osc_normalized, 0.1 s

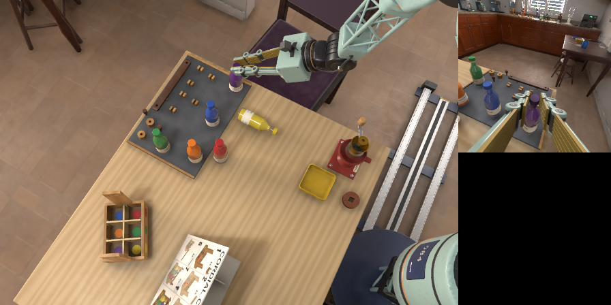R 906 -248 190, 81 23 -55, 27 -96 0, 24. Base. Camera 585 357 1276, 17 -28 -94, -86 -51 0

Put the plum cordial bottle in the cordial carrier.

[0.090, 0.078, 0.069, -0.002, 0.001, 0.045, 0.99, 0.000, 0.000, 0.000]
